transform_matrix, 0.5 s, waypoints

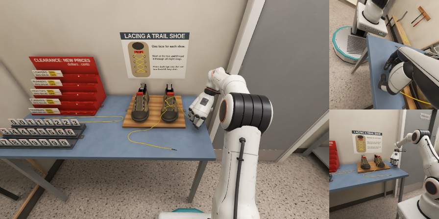R 592 -48 14, 9 0 -100, -80 60 -7, 5, tips 25 49 154, 25 88 156, 9 61 103, -14 58 93, -31 56 83. Base. Camera 29 157 587, 78 1 -63, 2 -100 0
matrix: -0.597 -0.797 0.091 0.592 -0.800 0.600 0.005 -0.048 -0.059 -0.070 -0.996 0.014; gripper: 0.005; thumb: 0.025 0.049 0.154; index: 0.025 0.088 0.156; middle: 0.009 0.061 0.103; ring: -0.014 0.058 0.093; little: -0.031 0.056 0.083
base: 0.000 0.000 0.000

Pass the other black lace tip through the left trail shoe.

matrix: -0.305 -0.851 0.428 0.539 -0.939 0.343 0.012 -0.008 -0.157 -0.398 -0.904 0.053; gripper: 0.004; index: 0.025 0.084 0.157; middle: 0.009 0.062 0.106; ring: -0.014 0.057 0.093; little: -0.030 0.056 0.084
